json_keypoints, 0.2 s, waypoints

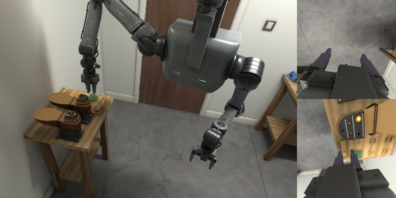R 149 -559 188, 0 0 -100, 23 -97 0, 25. L 260 188 79, 0 0 -100, 0 -100 0, 94. Base. Camera 956 88 1014, -72 -24 -65, -39 92 9
{"right": {"points": [148.9, -558.7, 308.5, 144.0, -537.1, 188.4, 154.3, -580.9, 188.5]}, "left": {"points": [260.1, 187.7, 198.8, 260.1, 130.6, 78.9, 260.1, 244.6, 78.8]}, "base": [0.0, 0.0, 0.000]}

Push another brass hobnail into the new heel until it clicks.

{"right": {"points": [117.0, -554.0, 275.9, 112.0, -532.4, 155.9, 122.2, -576.2, 156.0]}, "left": {"points": [260.0, 187.7, 198.3, 260.1, 130.7, 78.3, 260.0, 244.7, 78.3]}, "base": [-0.1, 0.0, 0.000]}
